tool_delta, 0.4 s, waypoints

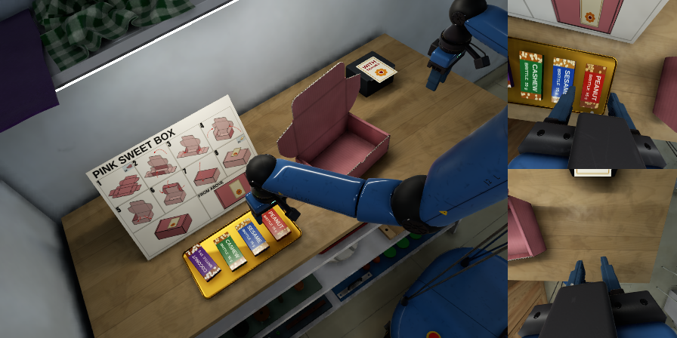R 367 765 825, -10 99 10, 74 0 67, 32. L -125 852 513, -9 98 15, 85 0 53, 62. Base. Camera 927, -15 78 61, 98 19 0

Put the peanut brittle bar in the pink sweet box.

R500500500 L493502552500500501500 B500500500
